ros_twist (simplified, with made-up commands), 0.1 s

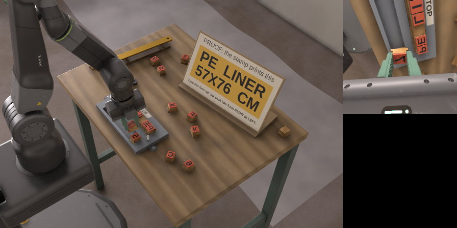R 333 -94 78, 11 0 -99, 98 -17 11, 26. Base. Camera -72 -870 1114, 39 53 -75, 81 -59 0

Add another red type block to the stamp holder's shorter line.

twist: {linear: {x: 0.003, y: 0.028, z: -0.042}, angular: {x: -0.01, y: -0.03, z: 0.30}}
gripper: {position: 0.013}
cmd_vel: {linear: {x: 0.000, y: 0.000}, angular: {z: 0.00}}
